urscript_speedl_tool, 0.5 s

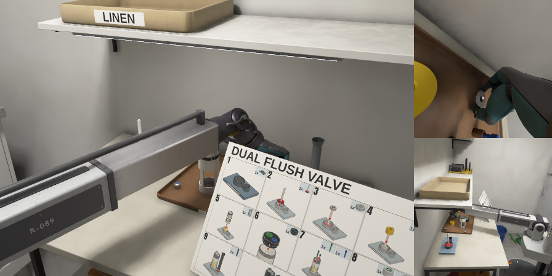R 203 642 1006, 22 90 -38, 87 0 50, 16, tips 14 21 122, 15 71 123, 6 33 78, -8 29 70, -16 30 61. Base. Camera 661, -1 44 90, 100 1 0

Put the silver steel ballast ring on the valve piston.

speedl(in_tool([-0.026, -0.033, -0.149, -0.01, 0.00, -0.02]), a=5)
rq_move(255)
set_thumb([0.000, -0.008, 0.003])
set_index([0.000, 0.006, 0.002])
set_middle([0.002, -0.002, -0.007])
set_ring([0.000, -0.002, -0.006])
set_little([-0.001, 0.002, -0.005])
set_base([0.000, 0.000, 0.000])
